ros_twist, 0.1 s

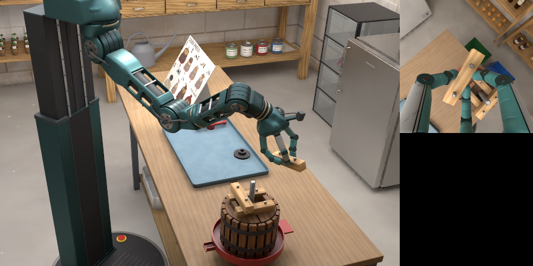R 742 -3 342, 47 -3 -88, -38 -91 -18, 29, tips 0 -27 152, 19 11 150, -18 10 150. Base. Camera 1107 -1163 1143, -42 75 -52, 86 50 2

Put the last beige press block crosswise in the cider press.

twist: {linear: {x: -0.086, y: -0.093, z: -0.024}, angular: {x: 0.02, y: 0.51, z: -0.47}}
gripper: {position: 0.014}
thumb: {thumb_x: 0.000, thumb_y: 0.000, thumb_z: 0.000}
index: {index_x: 0.000, index_y: 0.000, index_z: 0.000}
middle: {middle_x: 0.000, middle_y: 0.000, middle_z: 0.000}
cmd_vel: {linear: {x: 0.000, y: 0.000}, angular: {z: 0.00}}
